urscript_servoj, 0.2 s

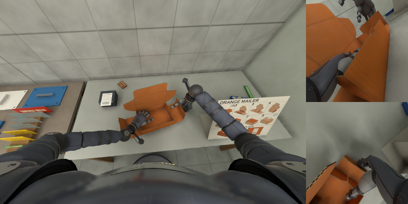R joints 24 31 -37 92 40 -87 104, 489 -172 99, -13 64 -76, 31 -70 -64, 96, tips 15 -12 123, 21 106 124, 4 104 126, -13 107 122, -28 104 102. L joints 28 35 -92 86 -60 -34 111, 432 56 3, 40 -22 -89, -73 52 -45, 0, tips 64 -96 80, 23 -81 105, 4 -84 111, -13 -78 106, -32 -69 91. Torso joints 848. Base. Head 0 58. Camera 116 -1 765, 53 0 -85, 0 -100 0
servoj([0.4147, 0.5373, -0.6534, 1.6005, 0.6955, -1.5132, 1.8066]) # right
rq_move(0) # right
set_thumb([0.015, -0.012, 0.123]) # right
set_index([0.021, 0.106, 0.124]) # right
set_middle([0.004, 0.104, 0.126]) # right
set_ring([-0.013, 0.107, 0.122]) # right
set_little([-0.028, 0.104, 0.102]) # right
servoj([0.4919, 0.6051, -1.6136, 1.5078, -1.0456, -0.6017, 1.9317]) # left
rq_move(255) # left
set_thumb([0.064, -0.096, 0.080]) # left
set_index([0.023, -0.081, 0.105]) # left
set_middle([0.004, -0.084, 0.111]) # left
set_ring([-0.013, -0.078, 0.106]) # left
set_little([-0.032, -0.069, 0.091]) # left
set_torso([0.848])
set_base([0.000, 0.000, 0.0000])
set_head([-0.0015, 1.0111])

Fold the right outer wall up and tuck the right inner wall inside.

servoj([0.4051, 0.5346, -0.6424, 1.5176, 0.7128, -1.4442, 1.7451]) # right
set_thumb([0.016, -0.012, 0.123]) # right
set_middle([0.004, 0.105, 0.125]) # right
set_little([-0.028, 0.105, 0.102]) # right
servoj([0.4740, 0.5959, -1.6011, 1.4649, -1.1345, -0.5822, 2.0284]) # left
set_thumb([0.065, -0.096, 0.079]) # left
set_base([0.000, 0.000, -0.0003])
